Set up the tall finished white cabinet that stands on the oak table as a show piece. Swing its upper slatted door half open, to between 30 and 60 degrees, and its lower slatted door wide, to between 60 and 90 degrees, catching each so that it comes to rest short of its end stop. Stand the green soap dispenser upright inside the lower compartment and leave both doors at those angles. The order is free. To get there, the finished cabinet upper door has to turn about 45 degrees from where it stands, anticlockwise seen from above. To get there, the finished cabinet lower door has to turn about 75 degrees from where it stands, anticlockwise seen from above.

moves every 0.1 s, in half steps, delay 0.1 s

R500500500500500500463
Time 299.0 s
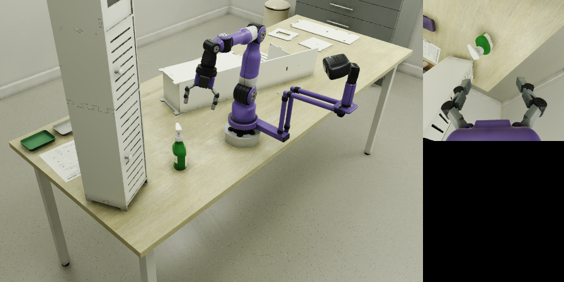C535 R493695568482597485598516488082

R491500487502492503500
R474502467504480509500
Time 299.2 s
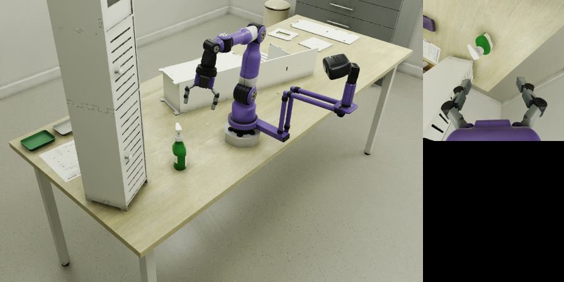C535 R492695567481597485598517491082

R459506446506470515500
R447506432508462521500
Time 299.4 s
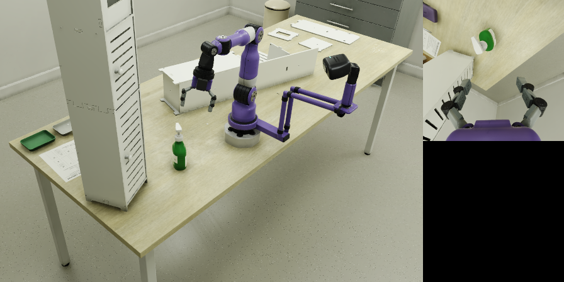C535 R488695562478597486597522502076

R443506423509456526500
R443504420510454527500
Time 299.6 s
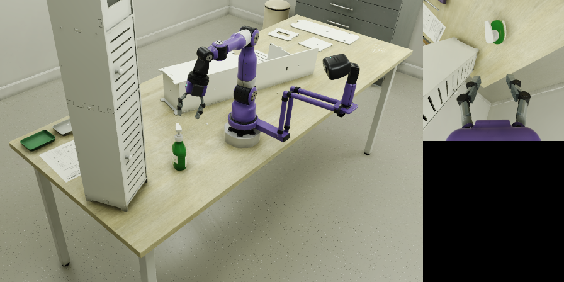C535 R482696553472595485593531520044

R443504420511456526500
R444504417513454528500
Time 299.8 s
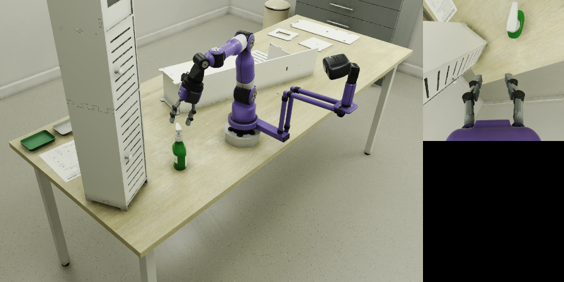C535 R475696544466593485585538536045

R445504416512454531500
R445504416510454532500
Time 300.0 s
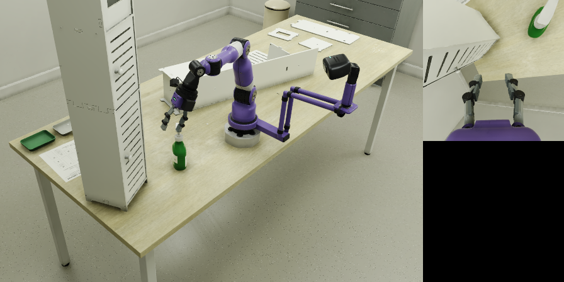C535 R469697535459589483573544553045

R445504419513452532500
R446504421514450534500
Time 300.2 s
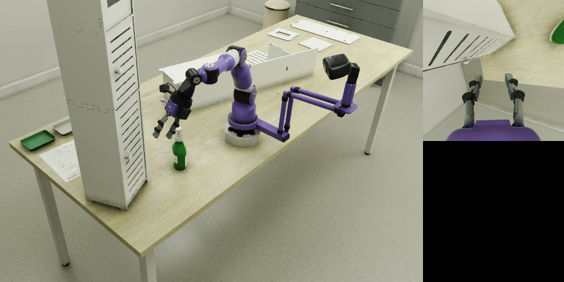C535 R463698526452585480557548567045

R448506434512456531500
R453510455509468523500
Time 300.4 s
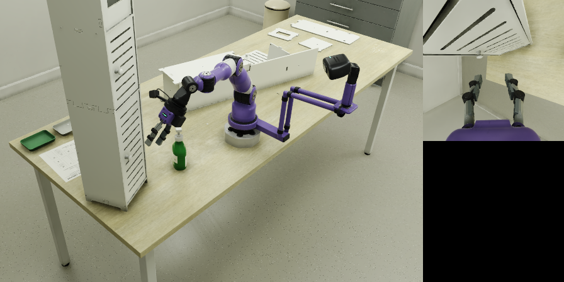C535 R458699519446581476539549578045

R467508474505480514500
R486502488
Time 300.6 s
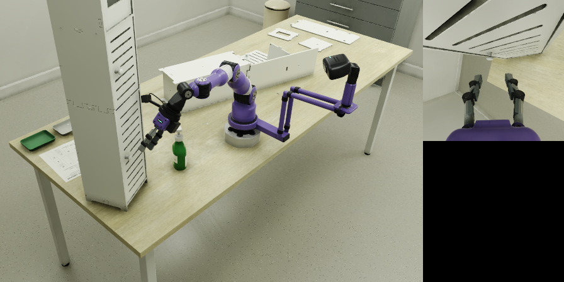C535 R454700516444579473530549582045

hold
hold
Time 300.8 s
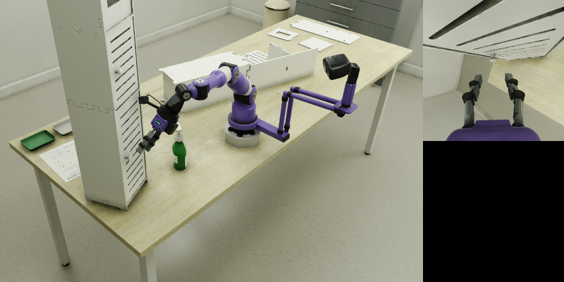C535 R454700515444578473529549582045

R497500500498500501500
R486512498498498501500
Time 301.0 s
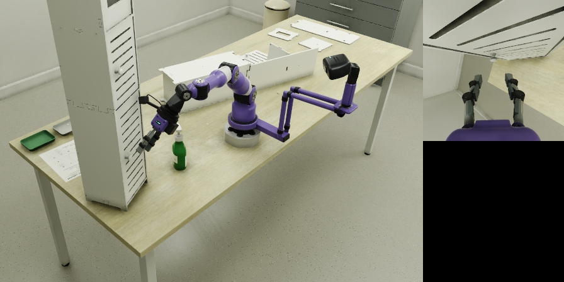C535 R453700515444578472529550582045

R475524496
R466528497
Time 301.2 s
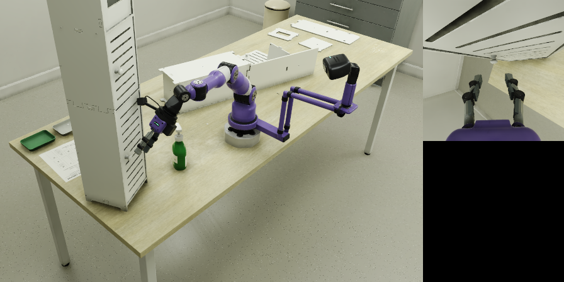C535 R451703515444578472528550582045

R463524500
R468518500
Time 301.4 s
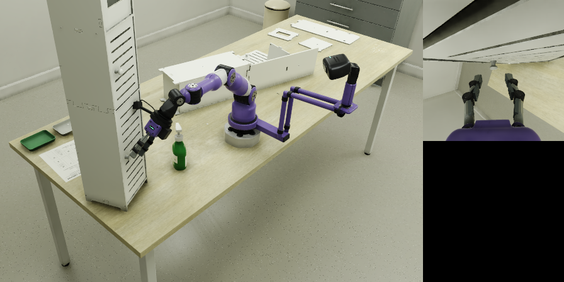C535 R446706515444578472528550582045

R476512500
R487506499
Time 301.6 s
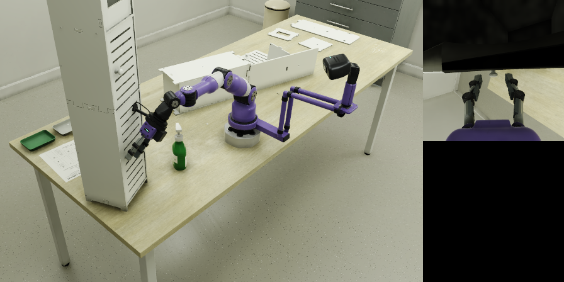C535 R444707515444578472528550582045

hold
hold
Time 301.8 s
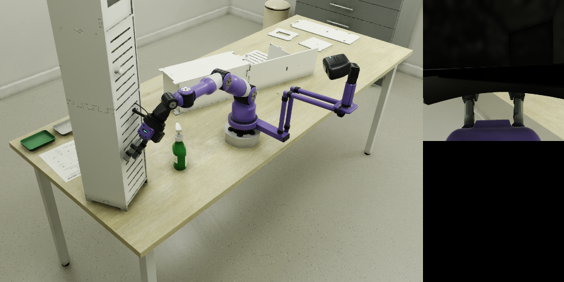C535 R443707515444578472528550582045

R500500500500500500470
hold
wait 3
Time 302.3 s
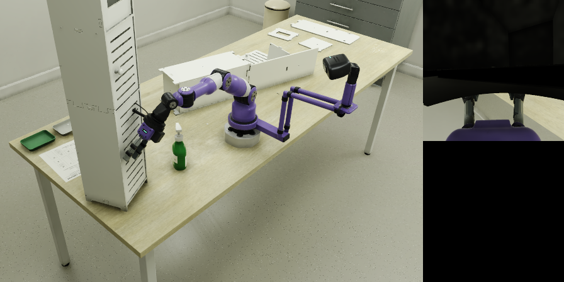C535 R443707515444578472528550582044

hold
hold
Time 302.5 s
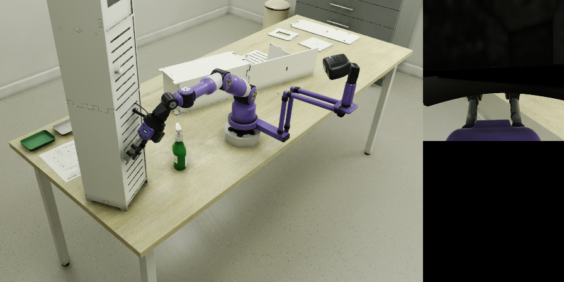C535 R443707515444578472528550582017

hold
hold
R500500500500498500497
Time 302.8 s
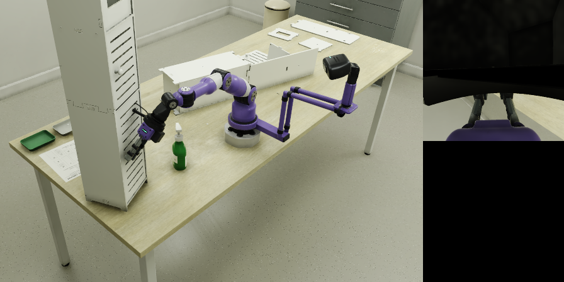C535 R443707515444578472528550582017

hold
R500500500500500500500
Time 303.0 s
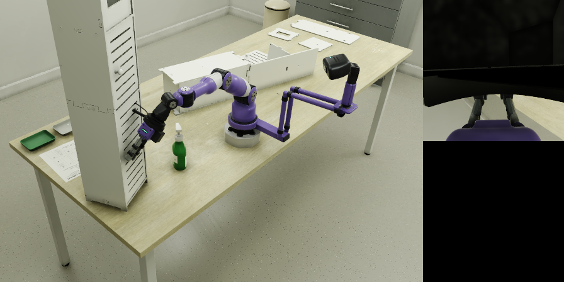C535 R443707515444578471527550582017

hold
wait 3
R513500498503486500500
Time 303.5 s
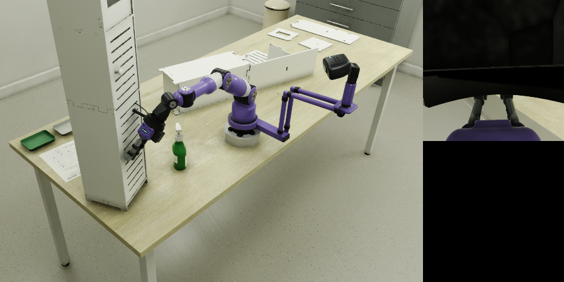C535 R443707515444578471527550582017

R528500497504472499500
R534500500504466499500
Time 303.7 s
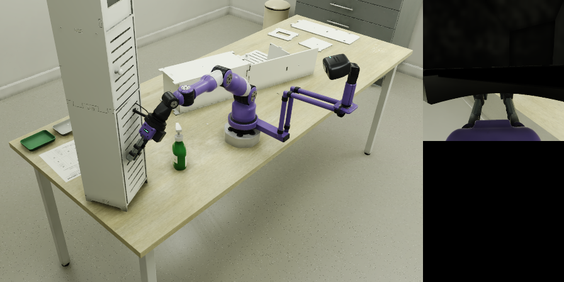C535 R446707515447578467518549585017

R534500503507464500500
R533500506508464501500
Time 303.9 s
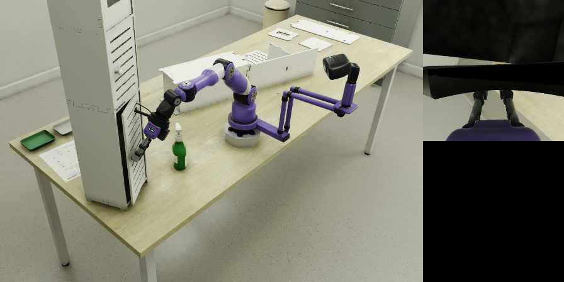C535 R450707515452579461506547588017

R533500508508466501500
R533500511508466501500
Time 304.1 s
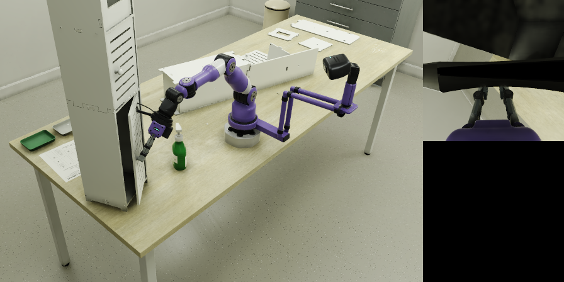C535 R454707516457579457493545589017

R532500514507464503500
R530500515507464503500
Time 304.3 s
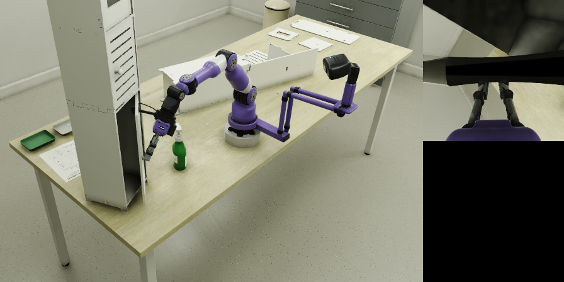C535 R458707517463580453480543588017

R527500517507466503500
R527500520507466503500
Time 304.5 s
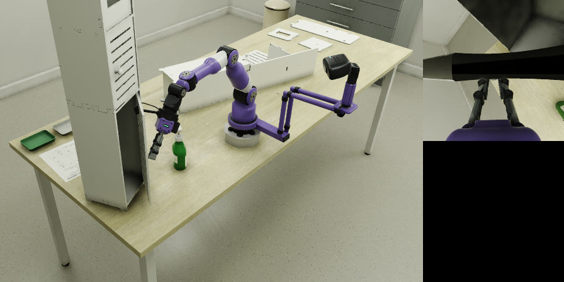C535 R461707519469581450467540585017

R526500523508464504500
R525500524506464505500
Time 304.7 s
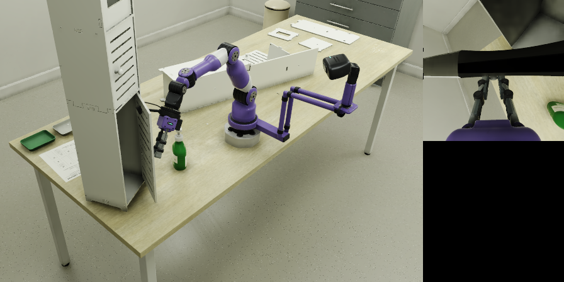C535 R464707521475581448455538581017

R523500525506466505500
R520500528506466505500
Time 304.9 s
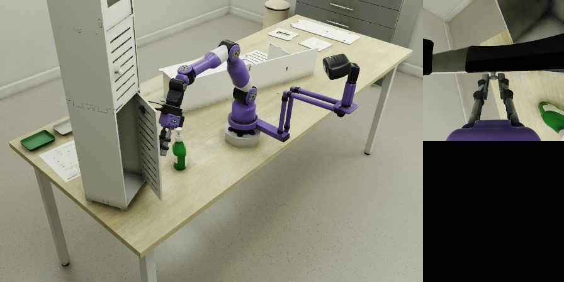C535 R467707524480582446443535574017

R518500529505464504500
R515500528503466505500
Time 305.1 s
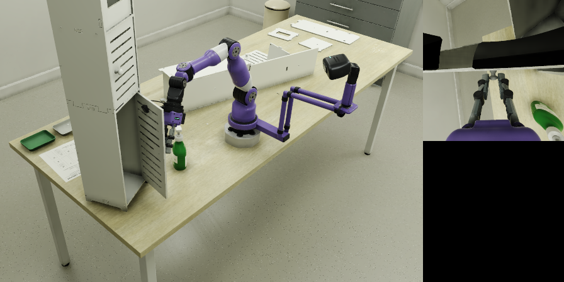C535 R469707527487582445433534566017

R514500530505466507500
R512500533505464507500
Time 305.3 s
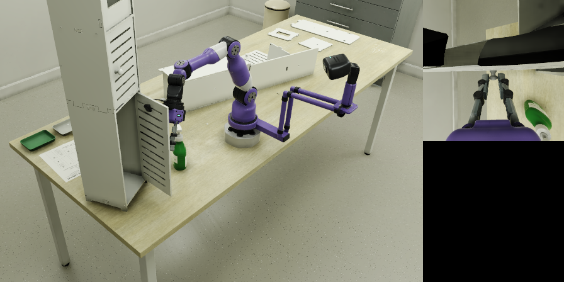C535 R471707530492583444424531556017

R509500533503464508500
R506500530503468508500
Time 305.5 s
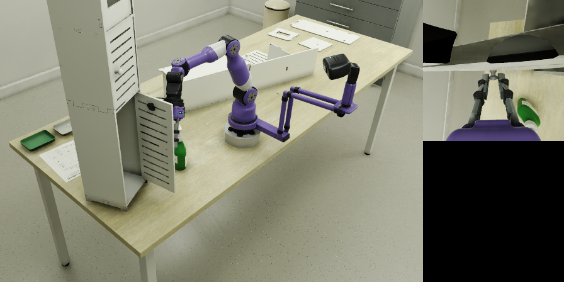C535 R473707534498583444415529545017

R504500527502474506500
R502500516502484503500
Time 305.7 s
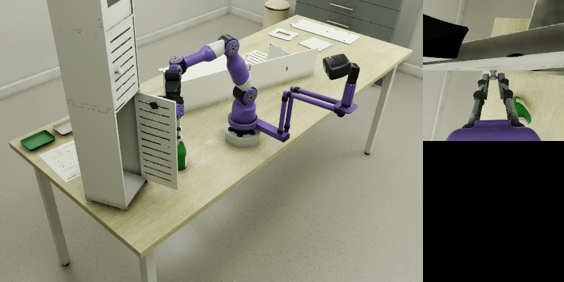C535 R473707537503583444410527535017

hold
hold
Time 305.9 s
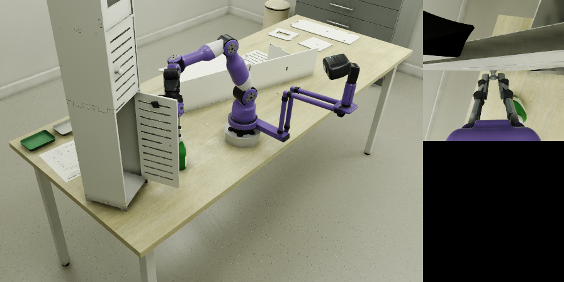C535 R473707538504583445409526533017

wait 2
R498500501500500500521
hold
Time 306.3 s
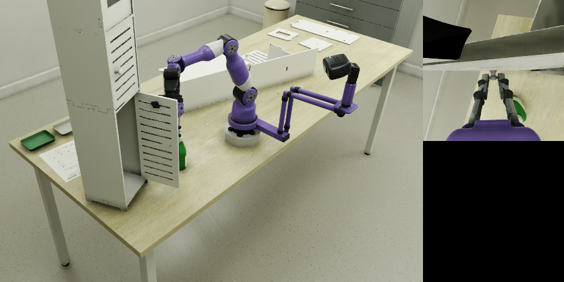C535 R473707537504583445409526534016

hold
hold
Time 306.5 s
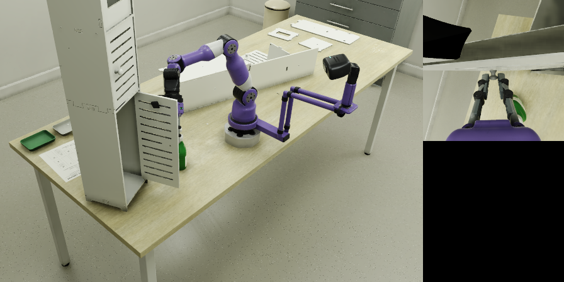C535 R473707538504583445409526533017

hold
hold
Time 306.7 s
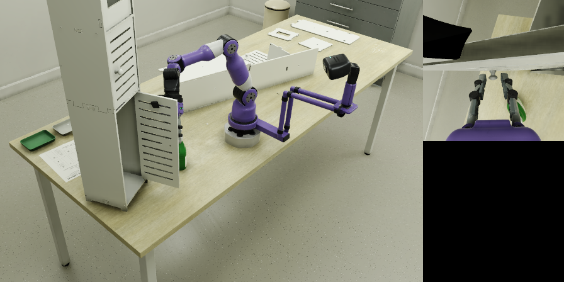C535 R473707538504583445409526533038

hold
hold
R506486518503506500500
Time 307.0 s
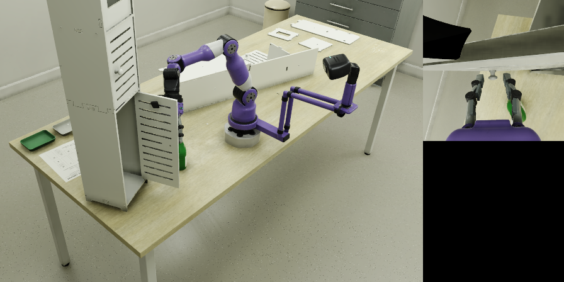C535 R473707538504583445409526534038

R510474535506512501500
R514482527508522501500
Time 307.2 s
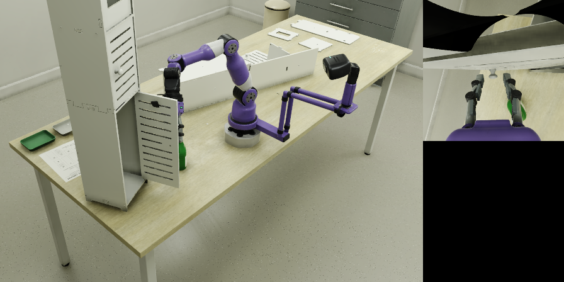C535 R474705540502584446411525537038

R518496512510530503500
R520508500510534503500
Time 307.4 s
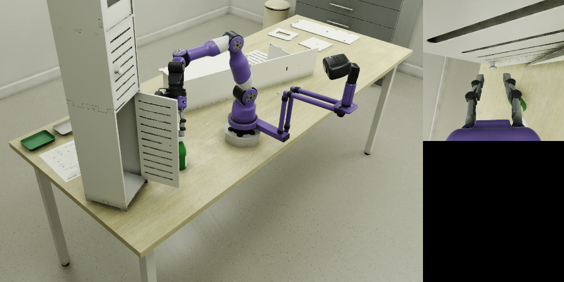C535 R476704543496586449414523546038

R518514494507536503500
R519520492505536507500
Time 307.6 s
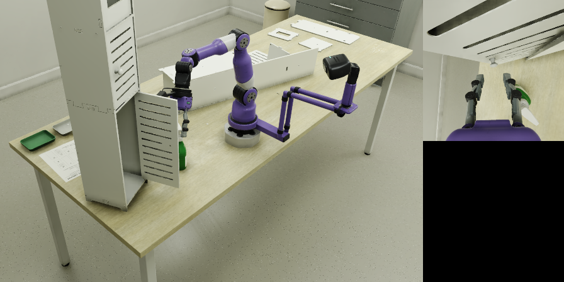C535 R478705542488587453421521558038

R519524492503534510514
R517526493501534512500
